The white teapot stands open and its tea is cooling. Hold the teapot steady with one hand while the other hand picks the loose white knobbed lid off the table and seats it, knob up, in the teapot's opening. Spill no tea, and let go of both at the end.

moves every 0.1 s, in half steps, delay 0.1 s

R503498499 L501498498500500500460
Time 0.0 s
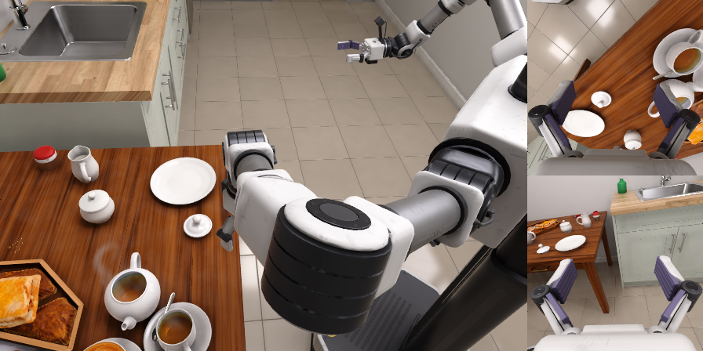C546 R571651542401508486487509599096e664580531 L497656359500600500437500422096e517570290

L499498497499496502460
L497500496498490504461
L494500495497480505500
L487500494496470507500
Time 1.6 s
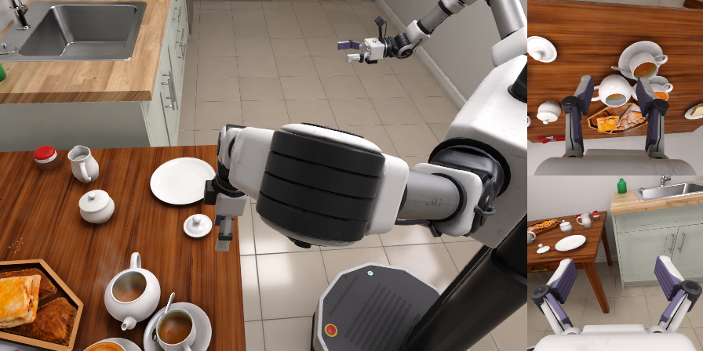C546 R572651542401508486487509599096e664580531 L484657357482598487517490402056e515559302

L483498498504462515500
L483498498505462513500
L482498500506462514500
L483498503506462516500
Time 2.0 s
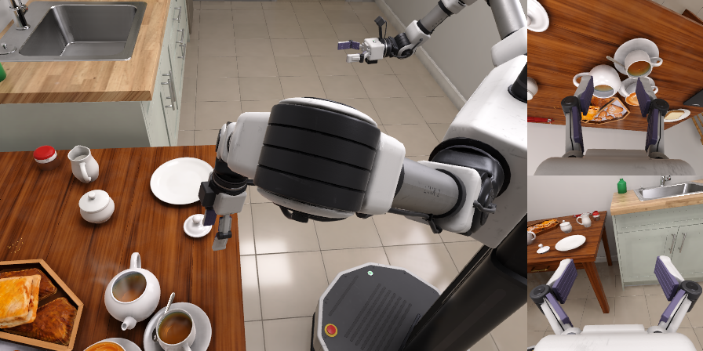C546 R572651542401508486487509599096e664580531 L480657358476596484543496410056e515556307

L482498505507464517500
L484498506507464517500
L484498506508464515500
L484498506510464516500
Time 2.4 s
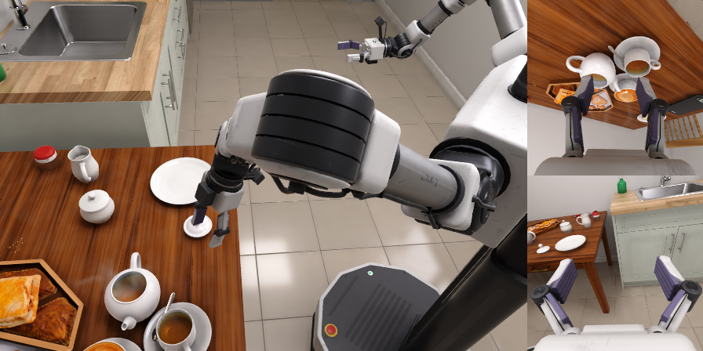C546 R572651542401508486487509599096e664580531 L477657359470594482565506424056e514553313

L484500506510464516500
L483500507512464517500
L484498510512464517500
L484500510512466517500
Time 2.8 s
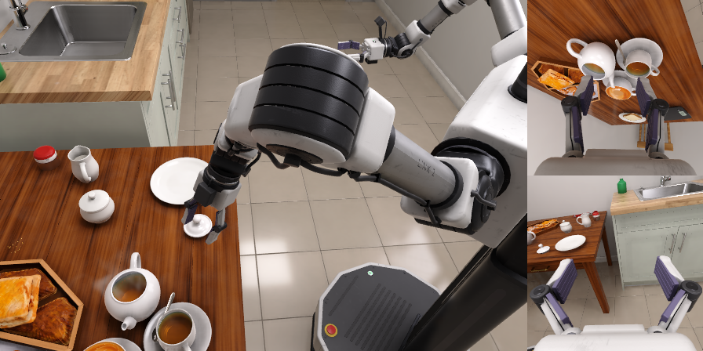C546 R572651542401508486487509599096e664580531 L473657361465591480580519444056e513551319

L486500511512466517500
L486500511514466518500
L488500512516466517500
L488502512516466517500
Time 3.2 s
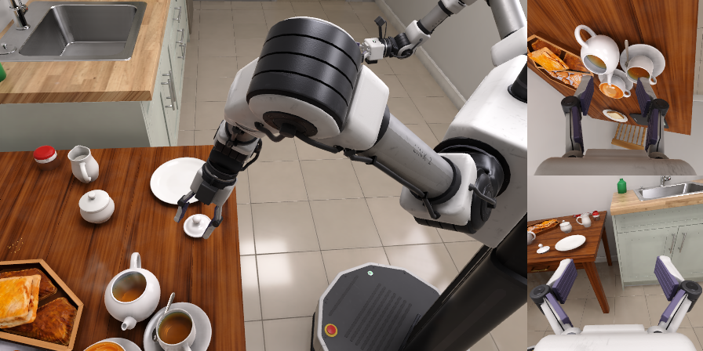C546 R572651542401508486487509599096e664580531 L470657363459589478588533466056e512549327

L487502514516468517500
L488502516516468517500
R501498498 L489502517519468516500
L489504517521468517500
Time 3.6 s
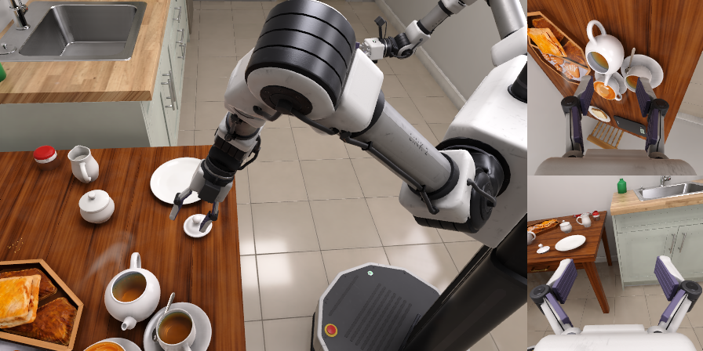C546 R572651542401508486487509599096e664580531 L467658367454586478589545491056e512548334

L489504517521468517500
L490506520522468515500
L491506522522468515500
L494508522522468515500
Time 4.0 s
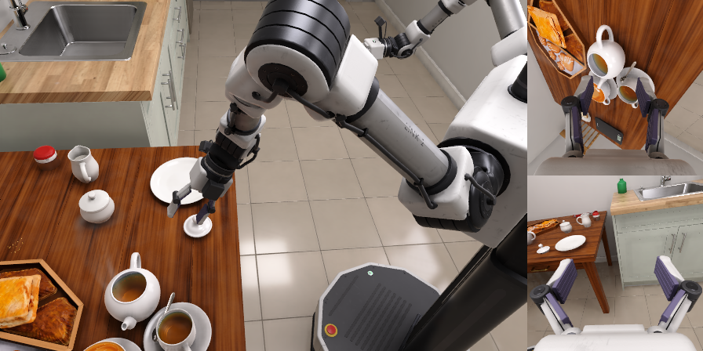C546 R572651542401508486487509599096e664580531 L465659371450584480582554518056e512547342

L494508522522470513500
L493510523524470514500
L495510524525470512500
L497512525525470512500
